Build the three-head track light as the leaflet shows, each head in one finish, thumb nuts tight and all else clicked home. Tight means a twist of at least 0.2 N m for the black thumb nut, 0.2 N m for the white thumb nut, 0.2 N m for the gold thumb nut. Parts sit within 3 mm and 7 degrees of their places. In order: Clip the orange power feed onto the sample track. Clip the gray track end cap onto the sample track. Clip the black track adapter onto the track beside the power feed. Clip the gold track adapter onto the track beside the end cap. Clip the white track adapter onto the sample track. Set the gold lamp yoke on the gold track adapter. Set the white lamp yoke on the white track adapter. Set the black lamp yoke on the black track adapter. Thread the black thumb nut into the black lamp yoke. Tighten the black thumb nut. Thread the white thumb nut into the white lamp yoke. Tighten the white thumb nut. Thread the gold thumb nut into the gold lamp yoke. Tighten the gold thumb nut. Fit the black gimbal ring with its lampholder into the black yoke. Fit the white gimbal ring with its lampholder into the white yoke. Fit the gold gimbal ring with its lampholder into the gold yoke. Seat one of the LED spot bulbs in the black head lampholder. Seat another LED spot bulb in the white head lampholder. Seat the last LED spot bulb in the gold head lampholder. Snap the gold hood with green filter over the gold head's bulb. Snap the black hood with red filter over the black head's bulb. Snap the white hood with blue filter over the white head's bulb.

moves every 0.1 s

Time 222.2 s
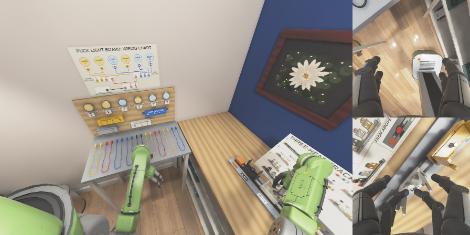C538 R641671312500600500460500408086t518449646i518551646m482514647r482487647e586618258 L465678329500600500597500478126t518574647i518426647m482426647r482574647e460640256

R500507501500480499500
R498507496500514500500m500499500e498504498
R496506493500544500500m500499501e495508495
R493506492500559500500m500500502r500501499e493511493
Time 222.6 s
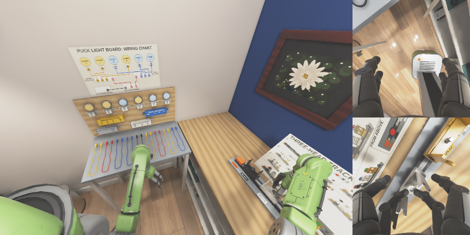C538 R641671311500600501435501424086t518449646i518551646m482512646r482486647e586618258 L466677329500600500597500478126t518574647i518426647m482426647r482574647e461640256

R492506493500563500500m500500503r500502499
R491506495500563500500r500503498
R490506497499563500500r500504498
R490507500499563500500r500503499
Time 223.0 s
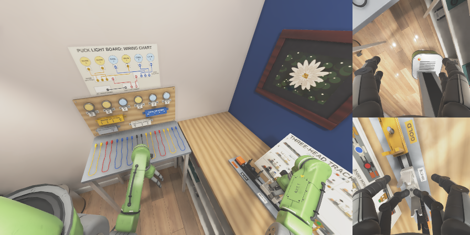C538 R637671309501600501400501503086t518449646i518551646m482511647r482489645e584623256 L466677329500600500597500478126t518574647i518426647m482426647r482574647e461640257

R491506502499560500500m500503502r500499501
R494502501499544501500m500505502
R497497500499526501500m500508502r500498501
R499496500499512500500m500510502
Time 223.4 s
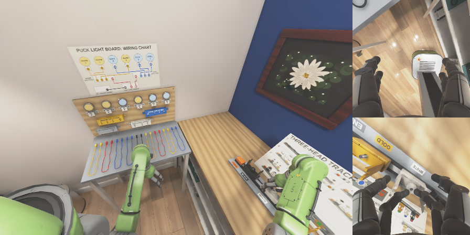C538 R634670309500600500416500554086t518449646i518551646m482515648r482488646e582625256 L466677329500600500597500478126t518574647i518426647m482426647r482574647e460640256

Rm500508501
R498498498500501500500m500499499
R498499498m500495498
R499499499500496500500
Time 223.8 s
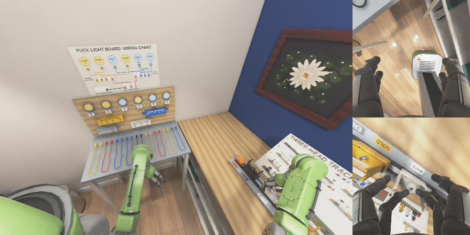C538 R634670309501600500416501555086t518449646i518551646m482516647r482487646e582625256 L466677329500600500597500478126t518574647i518426647m482426647r482574647e460640256

R503500498500475500500m500496499
R507500497500453500500
R509500497500442500500
R509499499500440500500
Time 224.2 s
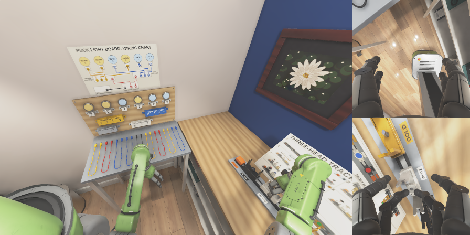C538 R637670309500600500400500491086t518449646i518551646m482513646r482487646e583623256 L465677329500600500597500478126t518574647i518426647m482426647r482574647e460640256

R508499501500439500500
R507499503501438500500
R506499505501439499500
R505499506501442499500
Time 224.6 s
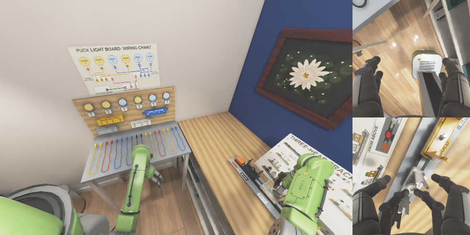C538 R640670311500600500444500417086t518449646i518551646m482513646r482487646e585618257 L465677329500600500597500478126t518574647i518426647m482426647r482574647e460640256

R502504505500458500500
R500508502500480500500
R498507497500514499500
R495506493500544500500m500500501r500498501
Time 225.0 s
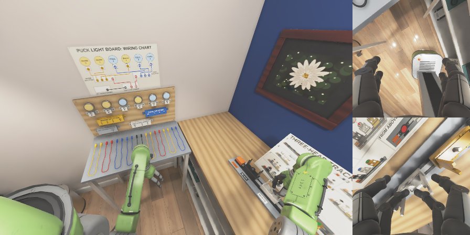C538 R641671312501600501453501412086t518449646i518551646m482513646r482488646e587617258 L466677329500600500597500478126t518574647i518426647m482426647r482574647e461640256

R493506492500560500500m500499502r500497502e493511493
R492506493500563500500
R490506495499563500500m500499503r500496503
R490507497499563501500m500500503r500495503
